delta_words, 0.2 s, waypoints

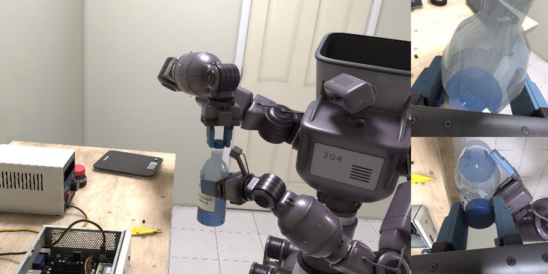R 74 363 995, 4 100 -4, 97 -3 23, 34. L 79 484 990, -73 25 63, 66 0 76, 78. Camera 1516, 4 34 94, 99 -10 0

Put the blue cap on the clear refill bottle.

R down 5 away 2 close 9 L up 1 tipaway 0 close 2
